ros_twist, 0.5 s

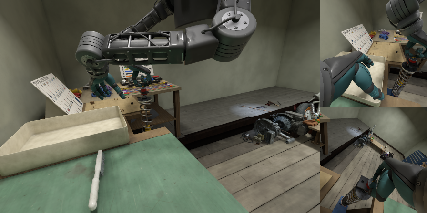R 318 -19 1008, 1 -1 -100, -100 10 -1, 3, tips 18 33 107, 19 56 108, 6 45 63, -11 43 55. L 480 128 1031, -43 -25 -87, -51 86 0, 91, tips 15 6 124, 21 -99 125, 4 -100 125, -13 -99 121. Base. Camera 517 737 1182, -33 -88 -35, -93 37 -7

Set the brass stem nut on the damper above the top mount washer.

right_twist: {linear: {x: 0.003, y: 0.007, z: -0.001}, angular: {x: 0.00, y: -0.01, z: -2.06}}
right_gripper: {position: 0.000}
right_thumb: {thumb_x: 0.000, thumb_y: 0.000, thumb_z: 0.000}
right_index: {index_x: 0.000, index_y: 0.000, index_z: 0.000}
right_middle: {middle_x: 0.000, middle_y: 0.000, middle_z: 0.000}
right_ring: {ring_x: 0.000, ring_y: 0.000, ring_z: 0.000}
left_twist: {linear: {x: 0.000, y: 0.000, z: 0.000}, angular: {x: 0.00, y: 0.00, z: 0.00}}
left_gripper: {position: 0.091}
left_thumb: {thumb_x: 0.000, thumb_y: 0.000, thumb_z: 0.000}
left_index: {index_x: 0.000, index_y: 0.000, index_z: 0.000}
left_middle: {middle_x: 0.000, middle_y: 0.000, middle_z: 0.000}
left_ring: {ring_x: 0.000, ring_y: 0.000, ring_z: 0.000}
cmd_vel: {linear: {x: 0.000, y: 0.000}, angular: {z: 0.000}}
